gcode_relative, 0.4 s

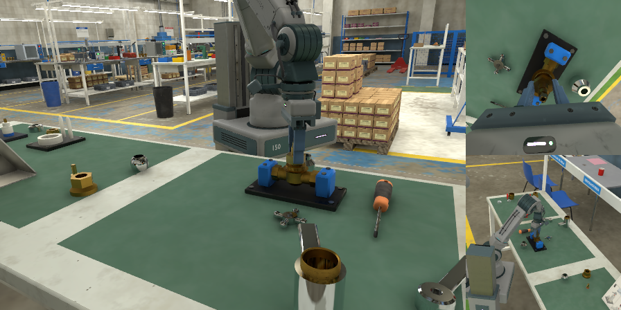R 458 -254 91, 0 0 -100, -86 51 0, 36. Base. Camera 964 -731 325, -80 51 -32, 54 84 -4

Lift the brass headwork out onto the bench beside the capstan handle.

G91 G1 X0.0 Y-0.1 Z0.4 A-0.3 B-0.2 C47.1 S0.0
